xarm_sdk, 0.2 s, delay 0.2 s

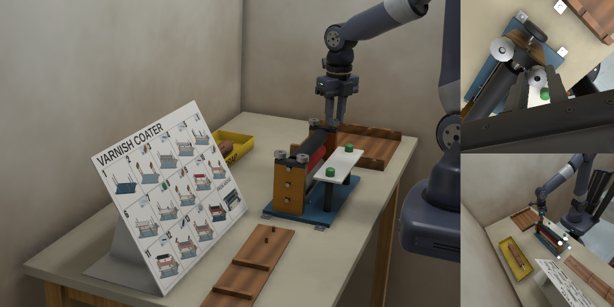R 403 -122 169, 1 0 -100, -57 -82 0, 27. Base. Camera 14 1480 705, 37 -85 -37, -92 -40 2
arm.set_servo_cartesian([403.0, -121.8, 169.4, -179.8, -0.3, -35.0])
arm.set_gripper_position(208)
base.move(0.0, 0.0, 0.0)

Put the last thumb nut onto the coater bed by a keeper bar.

arm.set_servo_cartesian([402.6, -121.1, 165.3, -179.8, -0.4, -35.0])
arm.set_gripper_position(0)
base.move(-0.1, 0.1, 0.0)
